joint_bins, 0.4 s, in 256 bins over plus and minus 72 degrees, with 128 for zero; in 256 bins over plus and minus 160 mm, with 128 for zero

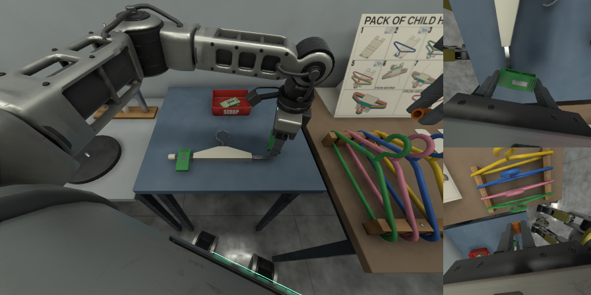R joints 110 47 -87 103 -72 104 126, 414 -201 1030, 0 0 -100, -93 -37 0, 17. L joints 90 13 -93 91 -90 87 -8, 422 -7 861, 0 1 -100, 100 7 0, 69. Torso joints 333. Base. Head 22 53. Camera 109 28 1198, 56 22 -80, 37 -93 0

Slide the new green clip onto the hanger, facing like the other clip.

128 128 128 128 128 128 128 0 121 117 123 122 121 122 161 146 128 128 128 128 128 128
